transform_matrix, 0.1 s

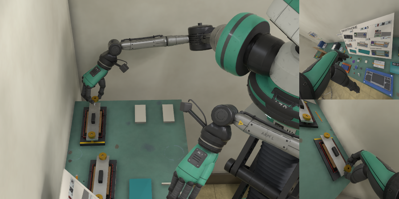R 255 -675 74, 2 0 -100, 97 -22 2, 20, tips 15 30 124, 24 66 125, 6 65 125, -10 43 56, -22 42 51. L 490 -36 314, 0 0 -100, -100 0 0, 96, tips 15 12 123, 21 -106 124, 4 -106 125, -13 -107 122, -28 -104 102. Base. Camera 1017 325 1183, -54 -51 -67, -68 73 1
right matrix: 0.225 0.974 0.017 0.255 0.974 -0.225 -0.005 -0.675 -0.001 0.017 -1.000 0.074; gripper: 0.020; thumb: 0.015 0.030 0.124; index: 0.024 0.066 0.125; middle: 0.006 0.065 0.125; ring: -0.010 0.043 0.056; little: -0.022 0.042 0.051
left matrix: 0.002 -1.000 0.000 0.490 -1.000 -0.002 0.000 -0.036 0.000 0.000 -1.000 0.314; gripper: 0.096; thumb: 0.015 0.012 0.123; index: 0.021 -0.106 0.124; middle: 0.004 -0.106 0.125; ring: -0.013 -0.107 0.122; little: -0.028 -0.104 0.102
base: 0.000 0.000 0.000

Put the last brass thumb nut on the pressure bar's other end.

right matrix: 0.225 0.974 0.016 0.254 0.974 -0.225 -0.004 -0.676 -0.001 0.016 -1.000 0.072; gripper: 0.005; thumb: 0.017 0.041 0.121; index: 0.023 0.059 0.123; middle: 0.006 0.061 0.124; little: -0.021 0.041 0.051
left matrix: 0.001 -1.000 0.000 0.490 -1.000 -0.001 0.000 -0.037 0.000 0.000 -1.000 0.314
